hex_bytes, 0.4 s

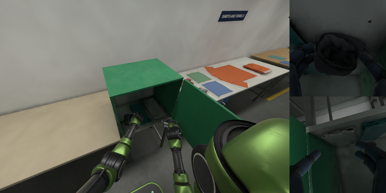R 198 734 487, -25 58 78, -97 -9 -25, 68, tips 0 -43 146, 12 42 146, -12 42 147. L -149 809 542, -12 85 51, -97 0 -23, 89, tips 0 53 146, 12 -54 147, -12 -52 147. Base. Head -22 42. Camera 1635, 0 67 74, 100 0 0

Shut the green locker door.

8008008008008008007658008008008008008008008008008067FC7797E77FD810482800800800800800800800800800800800800800800
